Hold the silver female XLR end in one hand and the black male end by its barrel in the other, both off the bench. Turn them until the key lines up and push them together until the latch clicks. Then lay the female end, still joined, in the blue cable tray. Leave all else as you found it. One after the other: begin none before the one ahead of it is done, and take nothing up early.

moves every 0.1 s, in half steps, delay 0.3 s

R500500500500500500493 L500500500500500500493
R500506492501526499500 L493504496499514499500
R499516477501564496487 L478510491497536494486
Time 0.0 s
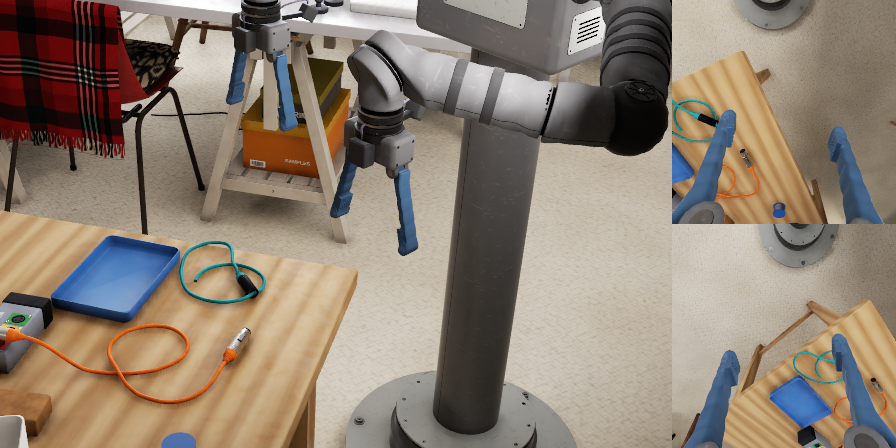C530 R475686655500600500570500428124e447616733 L521697579500600500570500428124e603642567

R499526463500600494500 L465516484494556492500
R497530456500618494484 L460520482493568490478
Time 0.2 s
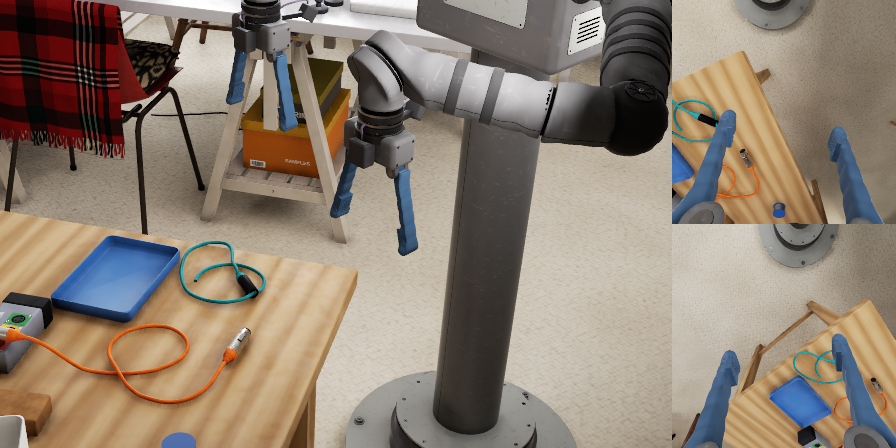C530 R475686655500600500569500428124e447616733 L521697579500600500570500428124e603642567

R498532455500624492500 L458520480493572490500
R498532455500626492493 L458520480493572490493e444526528
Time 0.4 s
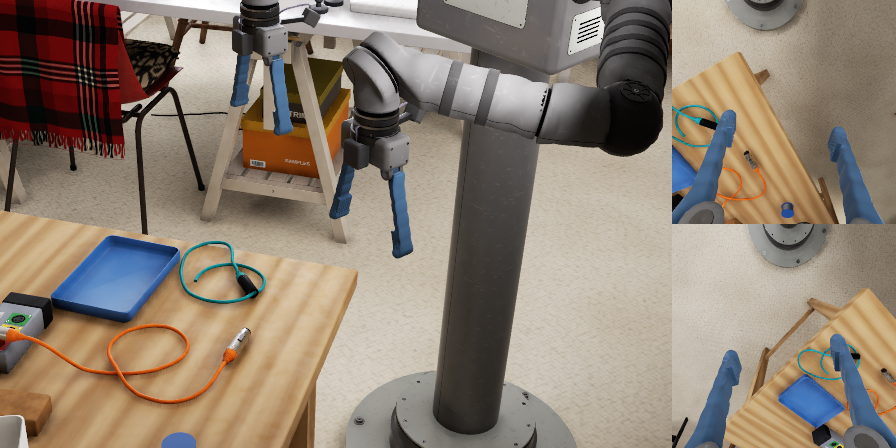C530 R475687653501600500554500416112e447617732 L519698578501600499561498421119e602642567

R498534455500628492500 L458520480493572490500e447528530
R498534455501628493493 L458522480493572490493e449530532
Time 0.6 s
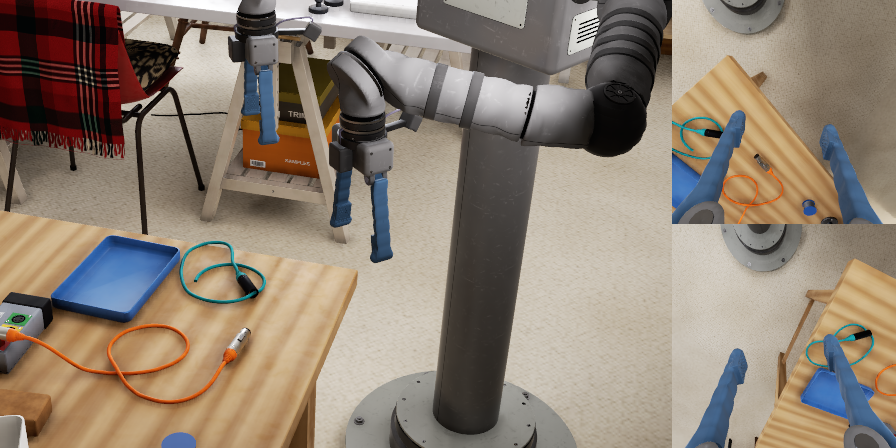C530 R475690649503600500522499403104e448621729 L516699576504600497544495410102e597644569

R498534455501628493500 L458522480493572490500e452526532
R498532455500626494494 L457522482493572490493e453526533
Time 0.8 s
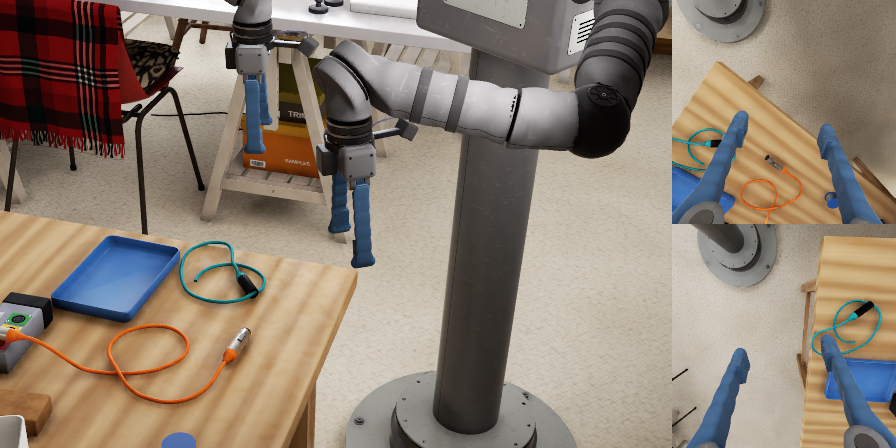C530 R475692646505600499495499400097e448625727 L513700575505600495530493405095e592645571

R495532455500628494500e516566480 L457520482493572490500e456526533
R497532453498628493493 L458520480493572490494
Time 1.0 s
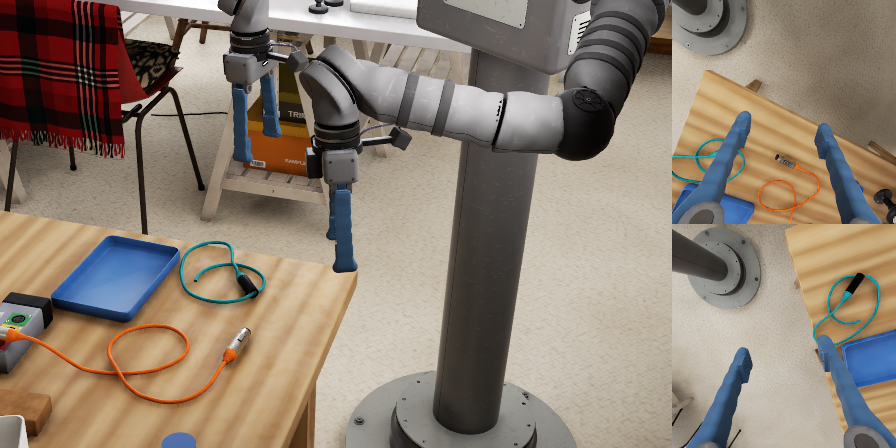C530 R475695641507600497452501412090e449630725 L509703573507599491504491401088e588648573

R495532455500628492500 L458520480490572490500
R498532455501626490495 L458520480490572490494
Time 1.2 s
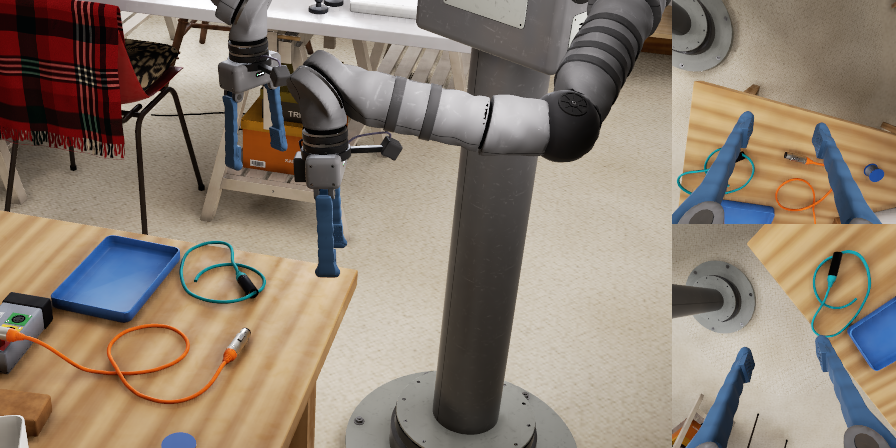C530 R475698638507600495424502435084e450634723 L505705571508599488483489402081e584650576

R497530456504626487500 L455520481491572492500
R498530455505626486495 L455520481493572490495
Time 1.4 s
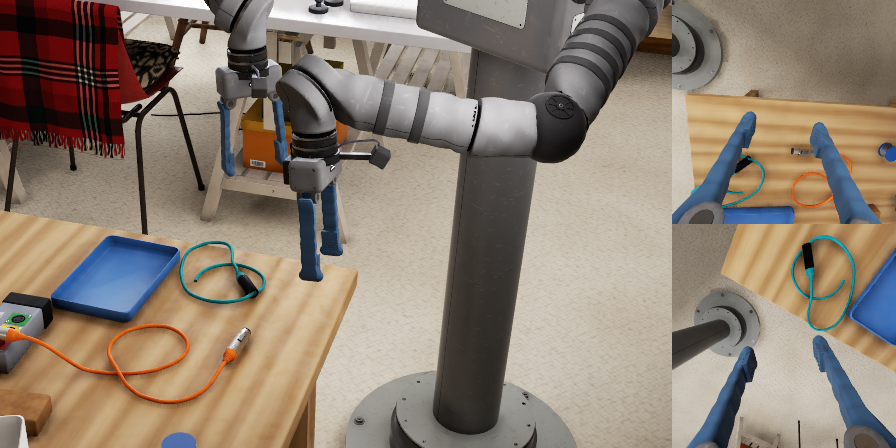C530 R474700634507599492406504467077e451640721 L502706570508598484463489408075e580652579

R497528456505626483500 L457522482493572490500
R497528456506626481494e526542469 L457522482493572490494
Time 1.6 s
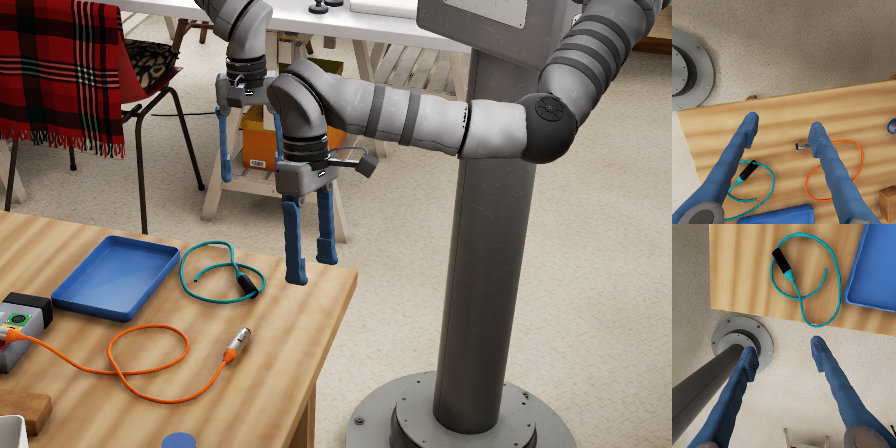C530 R474703630507599490400507503072e453645719 L499708568507598480445488418069e577653581

R498528458508626480500e520530472 L457522482491572492500
R498528455508626480495e517520472 L457522482491574492494
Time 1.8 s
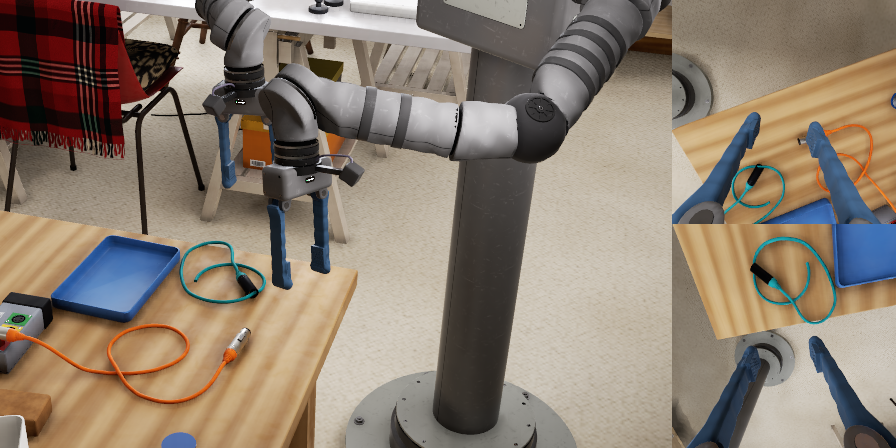C530 R474705626508599490408511538067e455649716 L495709566506597477429488431064e575654584

R498528455506626481500e517520475 L457522482493574490500
R498528455505626480495e516518477 L455520481493574490496
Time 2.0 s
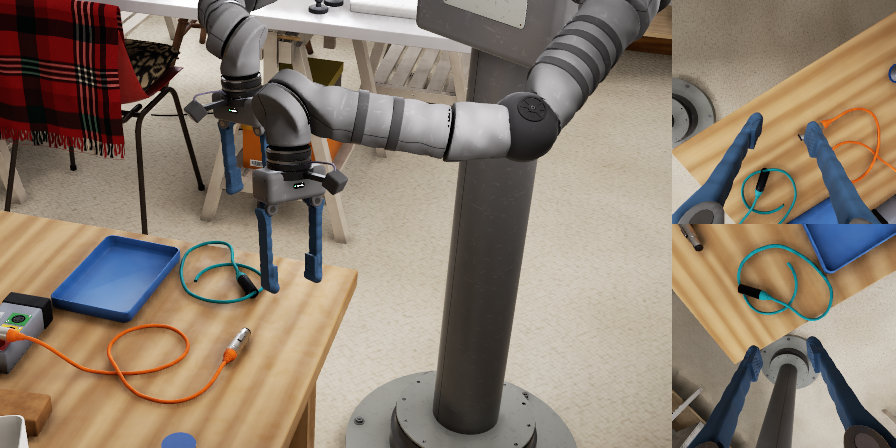C530 R474708623510599488428515568061e457653713 L491711565504597475416490447058e572655585

R497528456505626480500e519520479 L455520481494570492500
R497528456505626480496e518518478 L455524481493568493500
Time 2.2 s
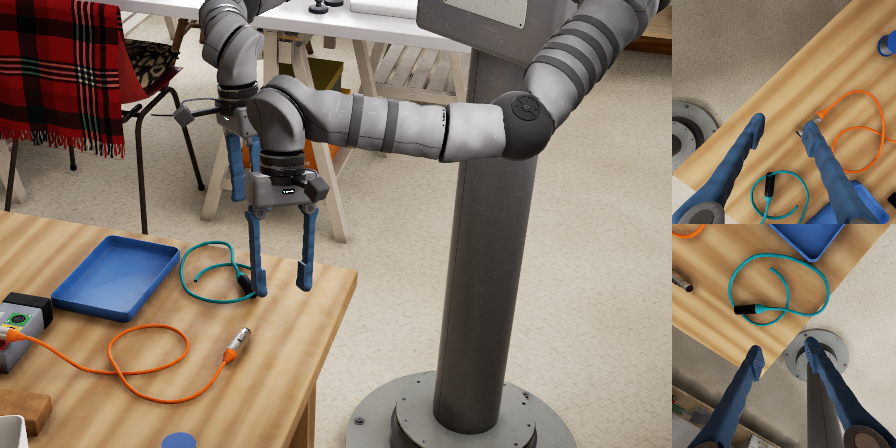C530 R474710620511599488450516585056e459654711 L489713564502596473408491461052e571655587

R497530453508624480500e519514474 L457530482494560495500
R497536451506622479500e520510467 L458534483494548495500
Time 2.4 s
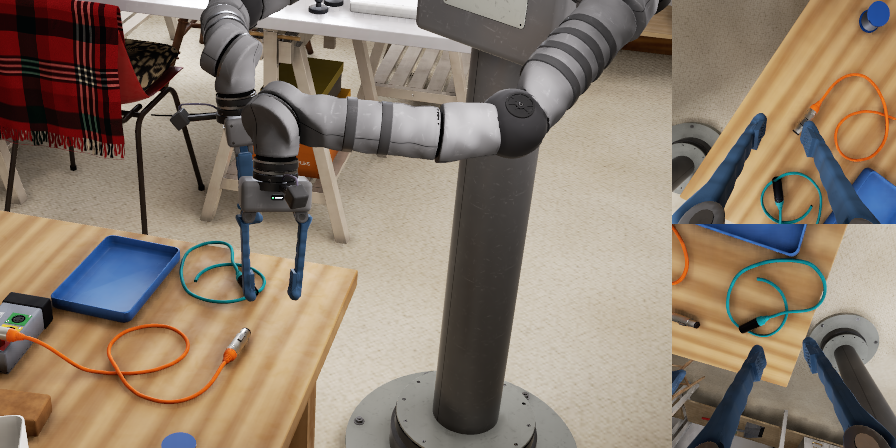C530 R473712615512598485493516598051e460656709 L484715562498596471401494486048e569655588

R498544443506616479500e527514459 L461534483496538496500
R496554436506608479500e534516452 L461536483496534496497
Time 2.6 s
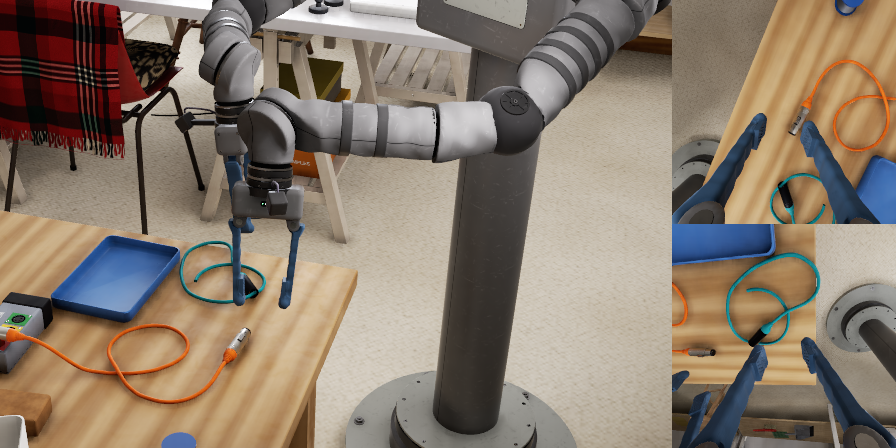C530 R473715612511598483529513595047e462658707 L481717560495595470400496505048e567655589

R498546446505584483500e531512458 L468528487496526499500
R499530466e519506474 L480518492
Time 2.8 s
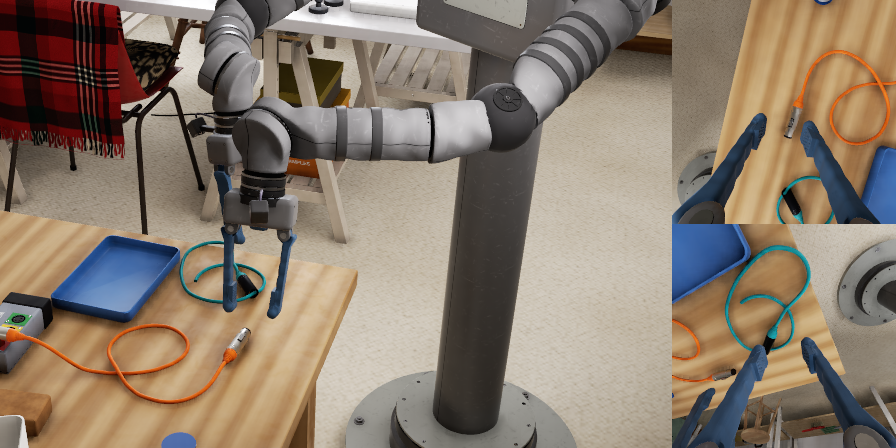C530 R473718608511598481560509579047e464658704 L477720559493595469402499519048e565654591

R498512487500522497500
hold
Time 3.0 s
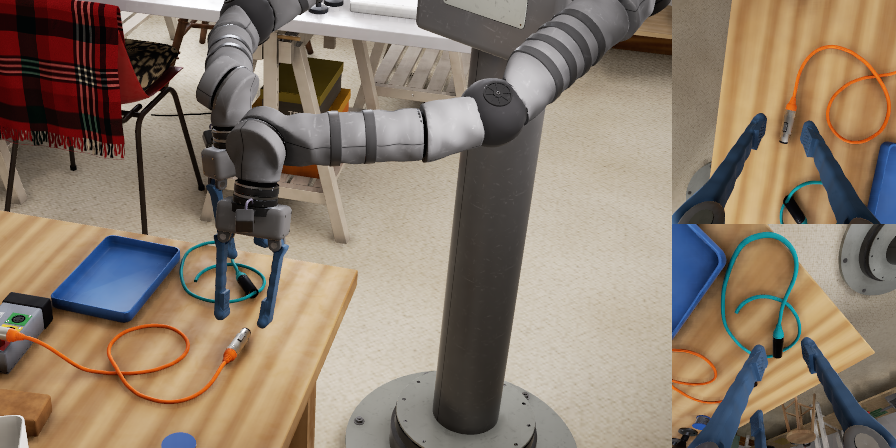C530 R473722602511597480581503558047e466660700 L474723558491595469404500528048e562654594

hold
hold
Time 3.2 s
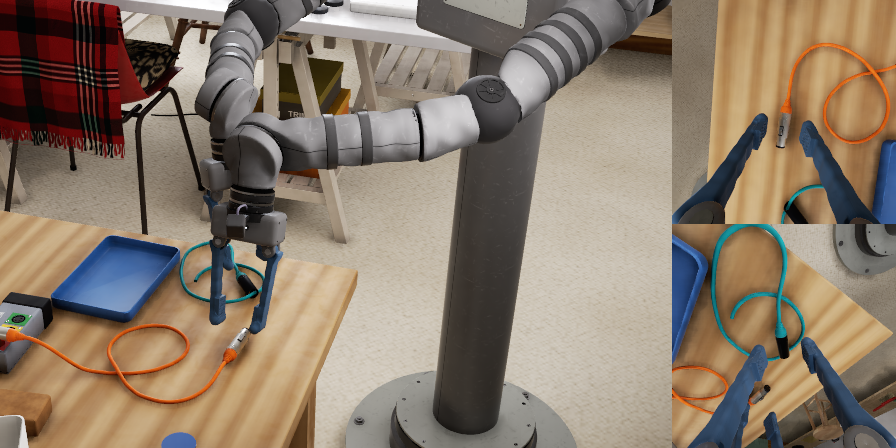C530 R472724600511597479588500547047e468660697 L473724557490595469405501532045e560653595

hold
hold
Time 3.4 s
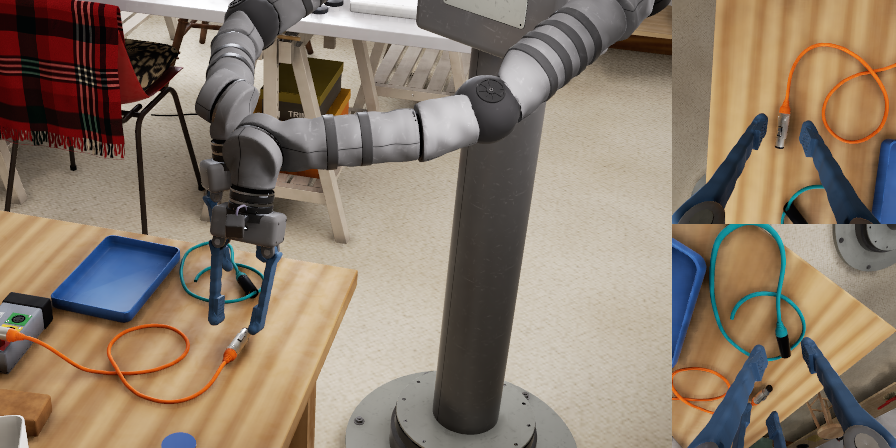C530 R472725599511597479589500545047e469660697 L472724557490594469405500532045e560653595

R501526496500502500488 L497524494500500500490
R501548493500504500484 L494548489500500500486
R502558491 L494556489
R500546494 L494546492
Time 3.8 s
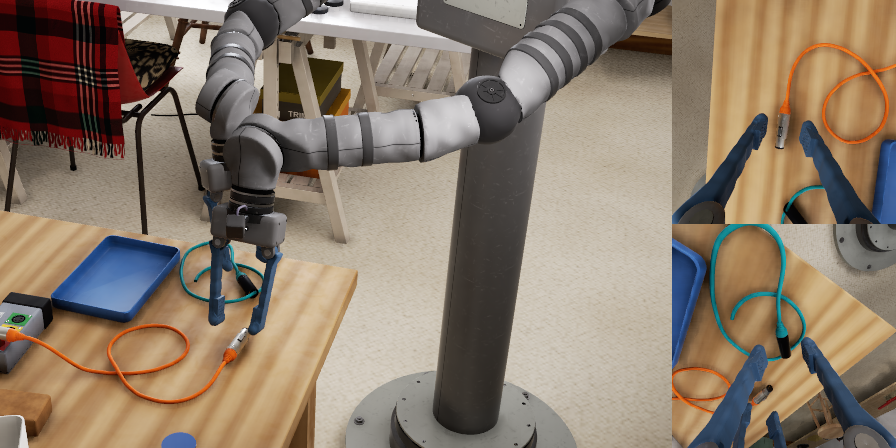C530 R472725600511597478589500545047e468660697 L472725557489594469405500532045e560653595

R501528496 L497528494500500500500
R501514499
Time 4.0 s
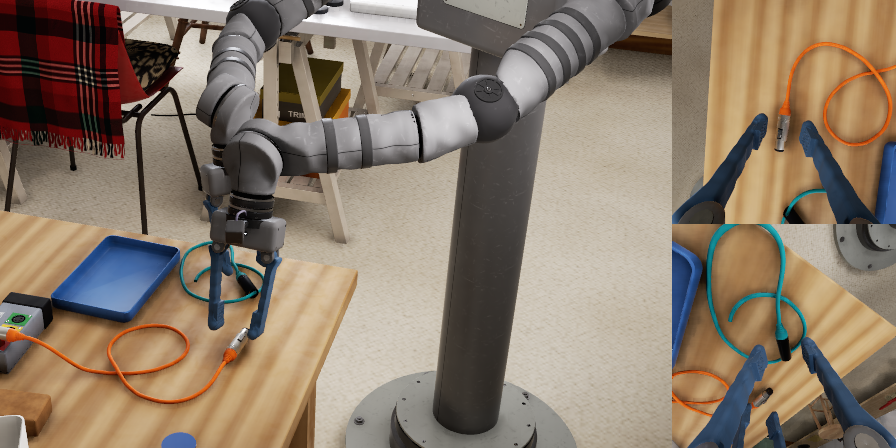C530 R473728599511597478590500544046e470662696 L472728556490594469405500532045e559654597

hold
R500500500500500500469 L500500500500500500469
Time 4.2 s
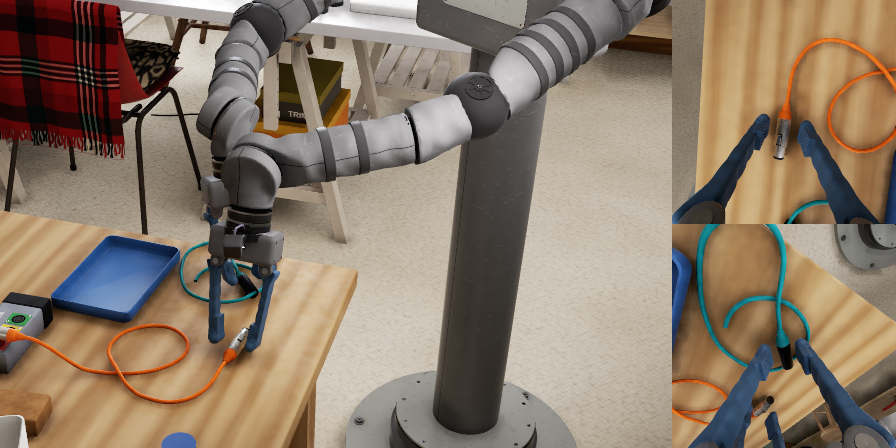C530 R472732598511597478590500544031e471664696 L472732555490595469405500532031e557654600

hold
hold
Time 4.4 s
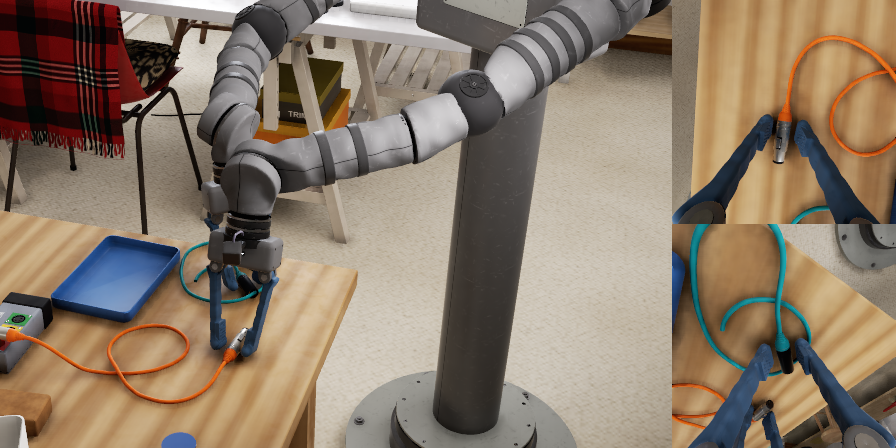C530 R473734598511597478590500544031e472664695 L472734555490595469405500532031e555654602

hold
R500500500
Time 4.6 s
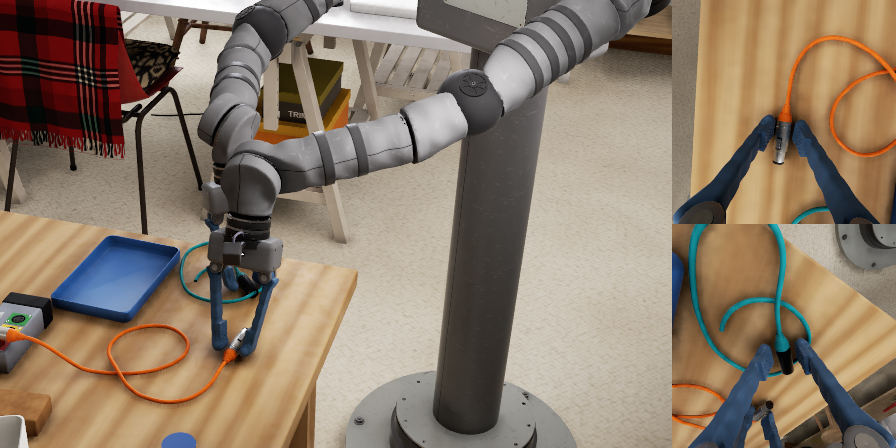C530 R473734598510597478590500544031e472664695 L472734555490595469405500532018e555654602

hold
hold
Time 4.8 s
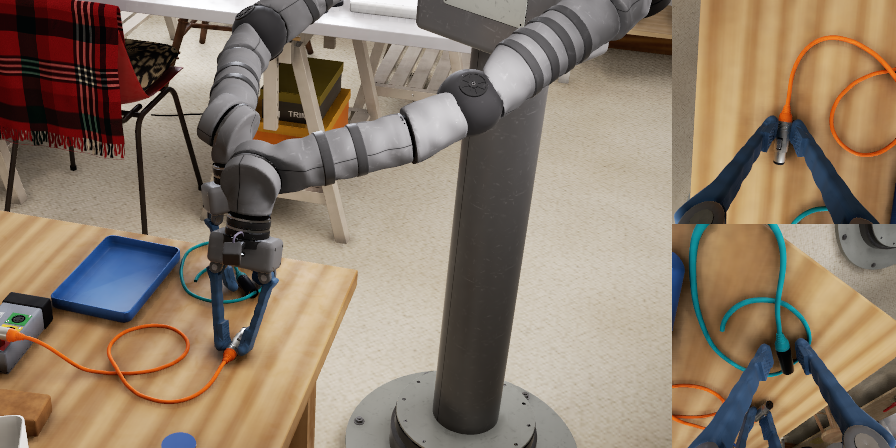C530 R473734598511597478590500543031e472664695 L471734555490595469405500532017e555654602

hold
R500468500 L500462500
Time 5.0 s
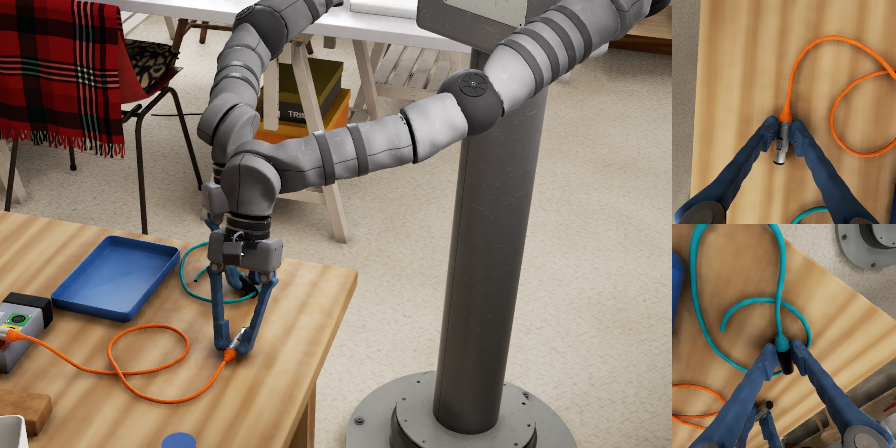C530 R473734598511597478590500543017e472664695 L472734555490595469405500532017e555654602

R500434500499500499500 L499428501501500501500
R496408499491502498500 L495404509510498510500
R496406499483502495500 L491404519522496518500
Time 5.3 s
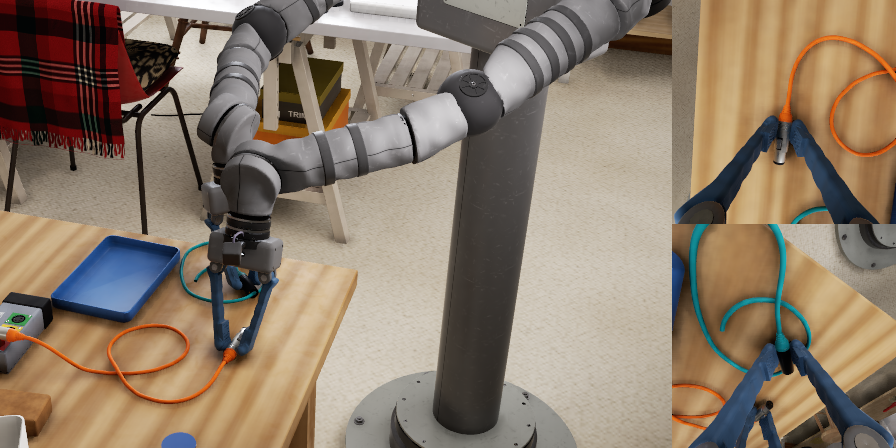C530 R473734598511597478590500543017e472664695 L472734555490595469405500532017e555654602

R489418498470504491500 L484420532535494527500
R484434496459506489500 L479436540544494532500
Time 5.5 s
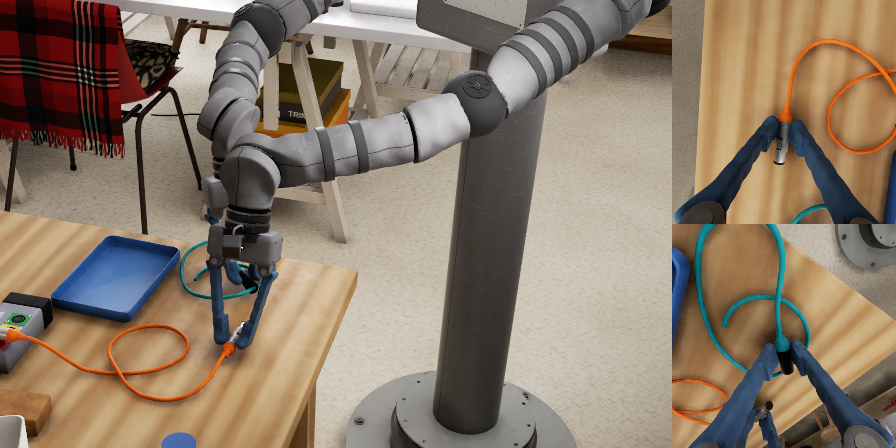C530 R472730598510597478590500543017e471663696 L471729555489595469405500532017e557653599

R481446496450508486500 L475448545550494538500
R479450497444510487500 L472452548553494540500e548516466
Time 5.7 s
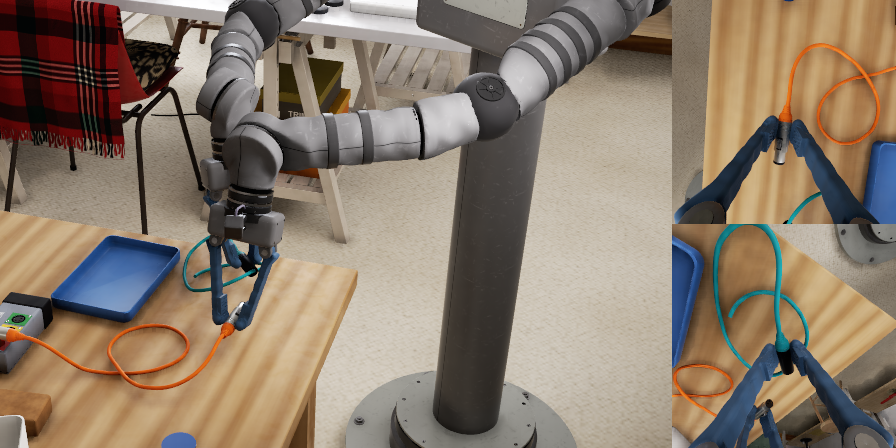C530 R472722598511596474590501543017e468661698 L471721556486595473405495531017e561652594

R479450497443510485500 L472452548554494542500
R479452497444510487500 L475454545551494539500
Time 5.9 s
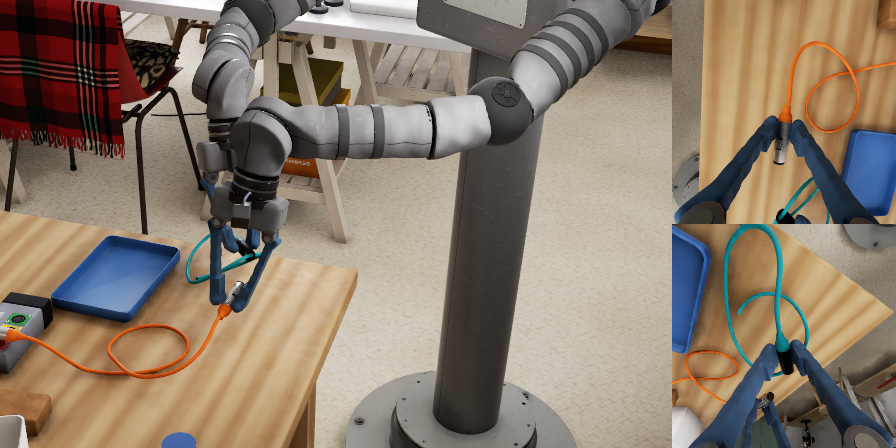C530 R471716598513592464591503541017e466662704 L469715559478596484406483528017e564652591

R483464498460508490500 L481466532538496530500
hold
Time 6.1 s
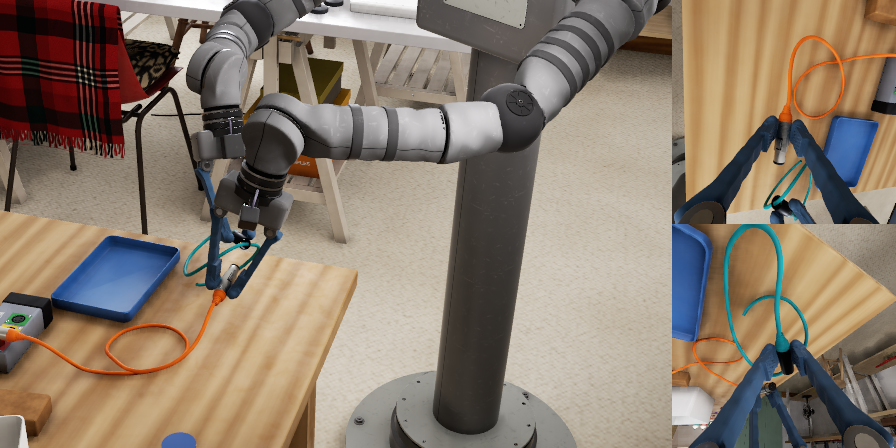C530 R470712597516586451592505538017e465667712 L467711563468595497408469523017e568654588

hold
hold
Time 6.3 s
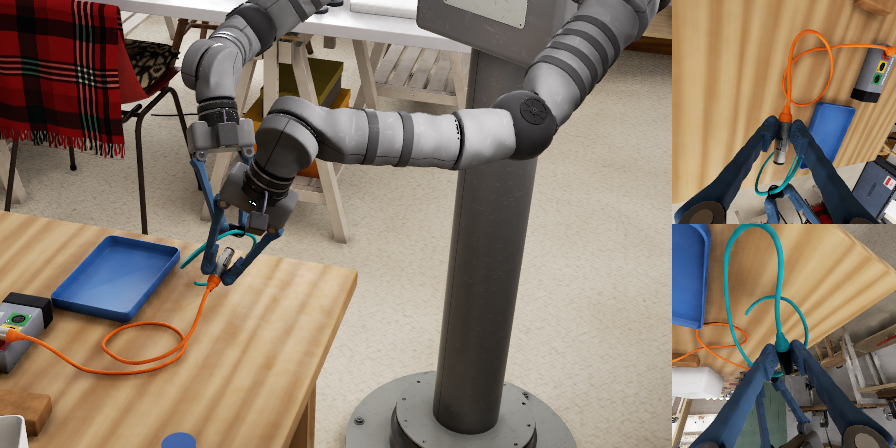C530 R468708597517576437593507535017e466672720 L465708567457590510412456516017e572655586

hold
hold
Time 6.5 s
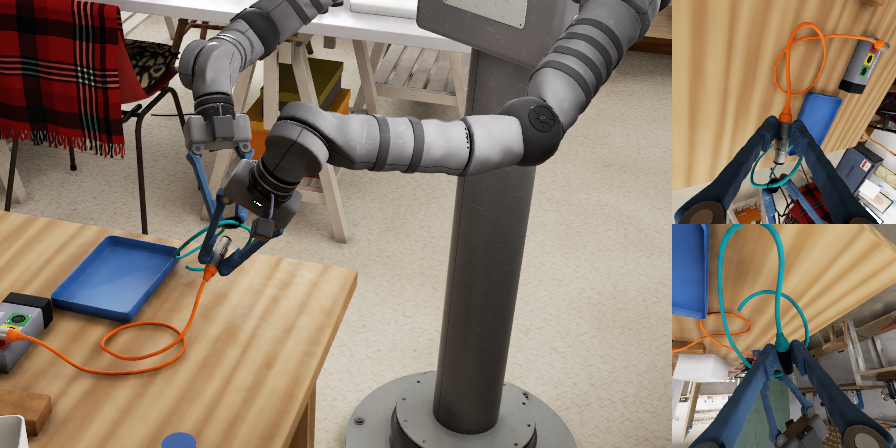C530 R467706597518571431594508533017e468675723 L464706569452586516414450512017e574657585

hold
hold
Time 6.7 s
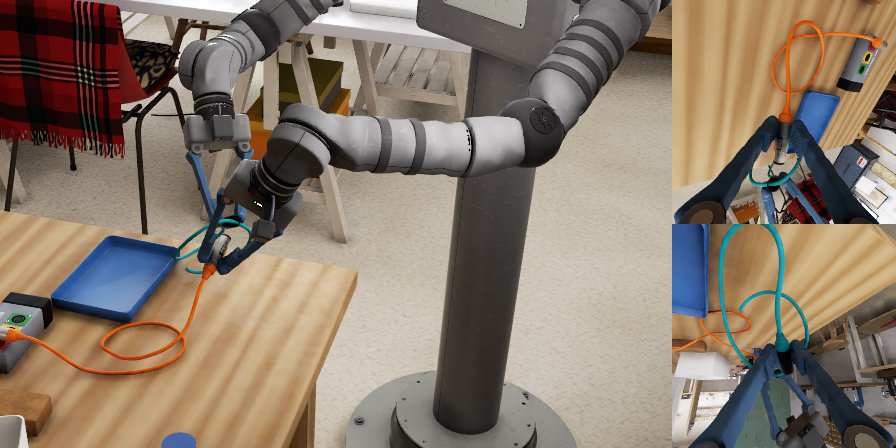C530 R467705597518569430594508532017e468676724 L463705569450585517415448511017e574657585

R511500502 L506510503504490490500
R526500505 L510522504508480480500
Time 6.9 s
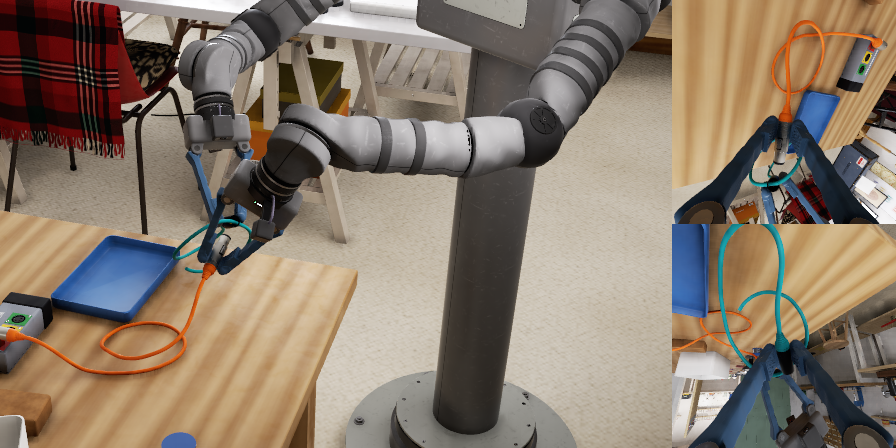C530 R467705597518569430594508532017e468676724 L463705569450585517415448511017e574657585

R534500507 L513530507510472474500
R537500507 L516532509512470470500
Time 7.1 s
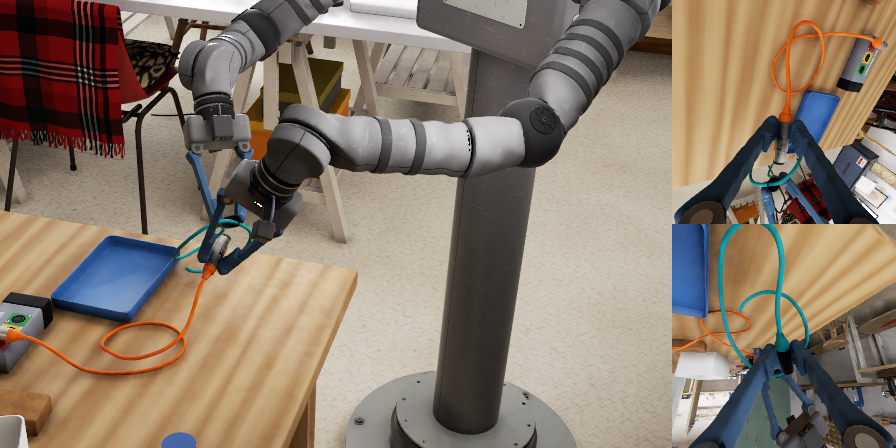C530 R467705597518569430594508532017e468676724 L463705569450585517415448510017e574657585

R538500506 L518528519512470470500
R537500507 L518520533510470471500
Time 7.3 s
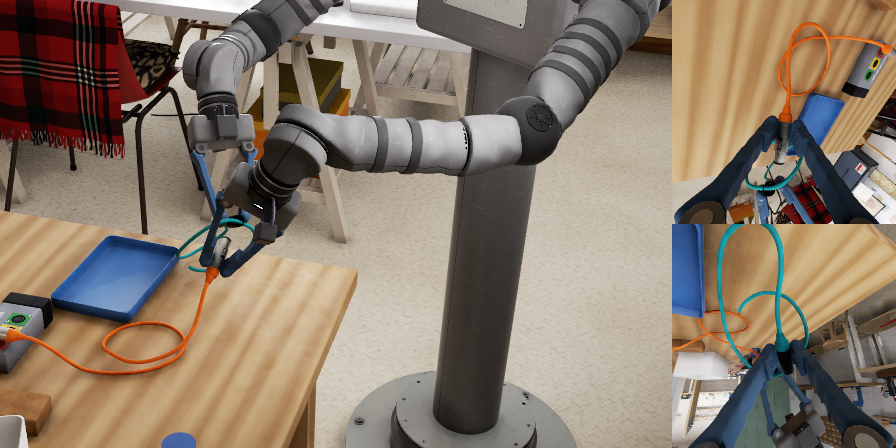C530 R469705597518569430594508532017e468676724 L464707570455588517412453504017e573657586

R526500505 L516510545509474473500
R516500504 L516502550508478477500
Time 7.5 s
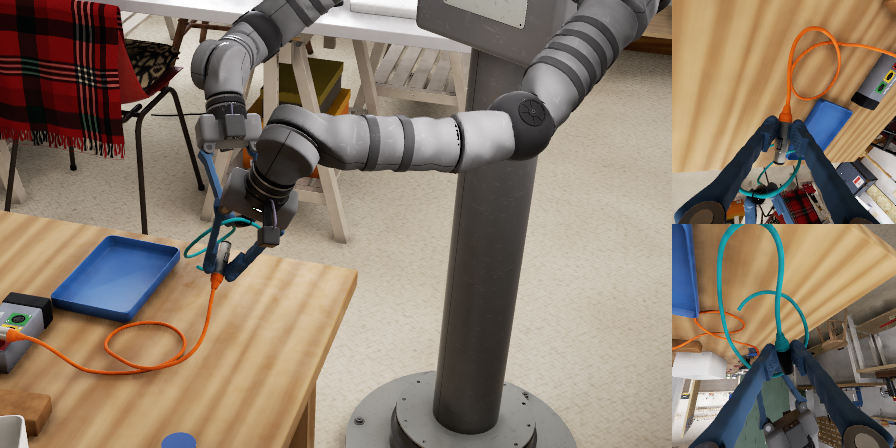C530 R472705598517569430594509532017e469677725 L466710570461591516408461494017e571655587

L509490549506486484500
L504482542
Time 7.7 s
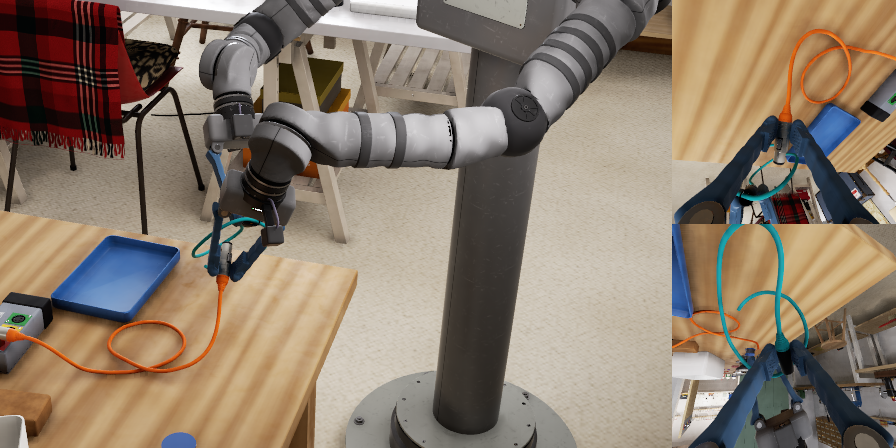C530 R475705598517569430594509532017e469678725 L467712573467593516406469485017e569655588

L501474537
L498474531
